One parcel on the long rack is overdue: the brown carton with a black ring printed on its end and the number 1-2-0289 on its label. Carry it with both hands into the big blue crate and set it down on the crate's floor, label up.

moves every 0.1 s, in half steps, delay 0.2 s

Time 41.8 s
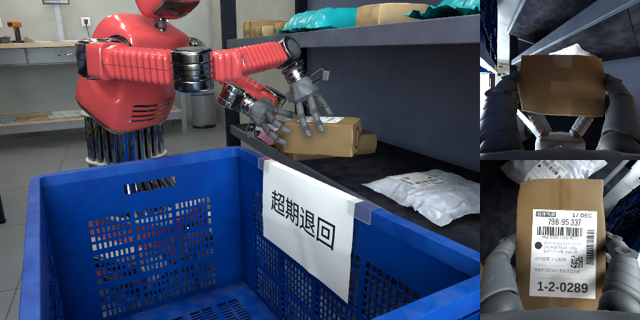C516 R556558529543588479456500410123t518432648i518571647m482575643r482425644e470512485 L537563537579542455549500587123t519571647i518433648m482425646r482580643e527553635

R424476433499532503500 L439476451501532502500e502486476
R420478432501532502500 L434478451501534502500e502488474
R420482434501532504500 L437482452501534502500e502488476
R421488436501532504500e446482455 L437488452503534503500
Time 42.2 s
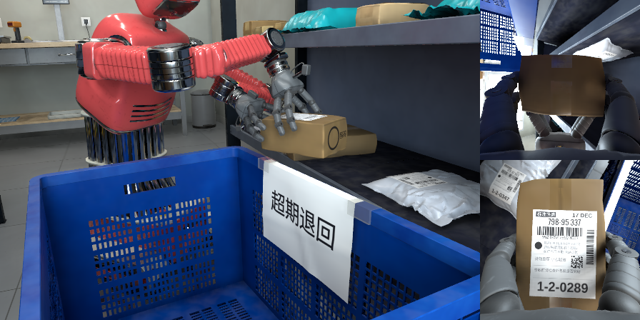C516 R539553513536588470435500424123t518432648i518571647m482575643r482425644e460510473 L524557526565544438569500572123t519571647i518433648m482425645r482580643e528550630

R417490436503532503500e440472455 L435490453503534503500
R415494438503532503500e434470455 L436494454503534503500
R416502440504532505500e433474460 L438500454506534504500
R414504441506532504500e430488463 L436502454506534504500
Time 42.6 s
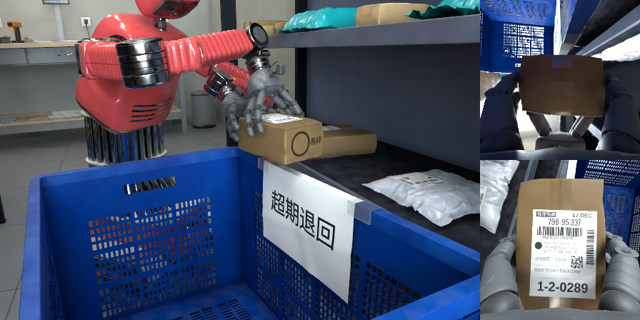C516 R521551498526589464419501442123t518432648i518571647m482575643r482426644e448507463 L509555515547546424585500553123t519571647i518433648m482425646r482580643e528547624

R415508445508532504500m500490504e427504466 L437506458506534504500
R414514447508534504500e424512469 L437512458508536504500
R414520452508534504500e421514472 L438516462510536503500
R412528452510534503500e416516476 L436522463511536502500
